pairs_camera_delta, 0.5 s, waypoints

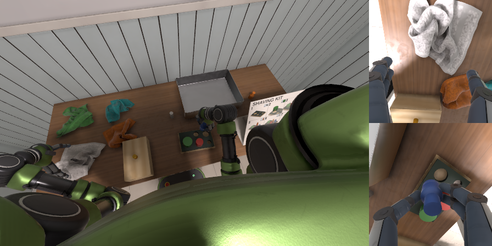R 108 14 759, -1 42 91, 75 60 -28, 29, tips 0 -23 145, 12 23 146, -12 24 147. L -568 178 631, 0 43 90, -23 -88 42, 126, tips 0 75 145, 12 -74 147, -12 -74 147. Base. Camera 810, 0 -43 -90

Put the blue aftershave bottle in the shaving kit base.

R: position x=+24 y=+26 z=+29 rotation rx=-0.1 ry=+0.6 rz=+1.0 grip=-15 thumb thumb_x=+0 thumb_y=+12 thumb_z=-3 index index_x=+0 index_y=-11 index_z=-3 middle middle_x=+0 middle_y=-12 middle_z=-4 | L: position x=+0 y=+0 z=+0 | base forward=+0 left=+0 turn_left=+0.0
